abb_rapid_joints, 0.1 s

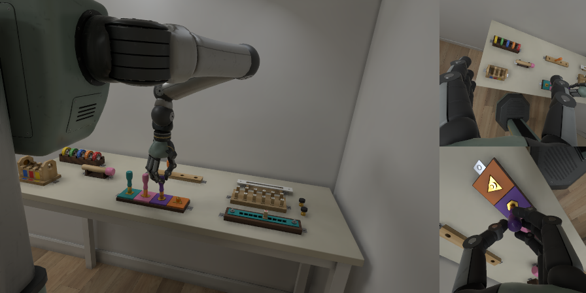R joints 94 37 -117 118 -67 -9 32, 424 -171 110, 1 0 -100, -73 69 -1, 18, tips 0 -15 145, 23 8 144, 0 20 147, -23 9 145. L joints 45 122 -27 139 -46 15 -127, 432 384 439, 62 -18 -77, 2 -97 25, 126, tips 0 76 145, 23 -74 147, 0 -74 147, -23 -74 147. Torso joints 813. Base. Camera -411 -427 520, 95 6 -30, 9 -99 9
T_ROB_R: MoveAbsJ [94.1,37.1,-116.9,118.1,-66.6,-8.9,31.8], vmax, fine, tool0;
T_ROB_R: g_MoveTo 17.9;
T_ROB_R: Set_thumb [0.0,-15.4,144.5];
T_ROB_R: Set_index [23.0,8.4,144.3];
T_ROB_R: Set_middle [0.0,20.2,147.0];
T_ROB_R: Set_ring [-23.0,9.0,144.5];
T_ROB_L: MoveAbsJ [44.9,122.0,-27.2,139.4,-46.3,14.7,-126.6], vmax, fine, tool0;
T_ROB_L: g_MoveTo 126.1;
T_ROB_L: Set_thumb [0.0,75.8,144.9];
T_ROB_L: Set_index [23.0,-74.1,146.5];
T_ROB_L: Set_middle [0.0,-74.1,146.5];
T_ROB_L: Set_ring [-23.0,-74.1,146.5];
Set_torso [813.1];
Set_base [0.0,0.0,0.0];

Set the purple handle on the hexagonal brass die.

T_ROB_R: MoveAbsJ [91.4,38.5,-113.9,117.5,-68.5,-9.9,59.4], vmax, fine, tool0;
T_ROB_R: g_MoveTo 3.0;
T_ROB_R: Set_thumb [0.0,-8.3,141.5];
T_ROB_R: Set_index [23.0,9.2,144.4];
T_ROB_R: Set_middle [0.0,6.2,143.0];
T_ROB_R: Set_ring [-23.0,9.8,144.4];
T_ROB_L: MoveAbsJ [44.9,121.9,-27.4,139.6,-46.2,14.4,-126.7], vmax, fine, tool0;
Set_torso [814.4];
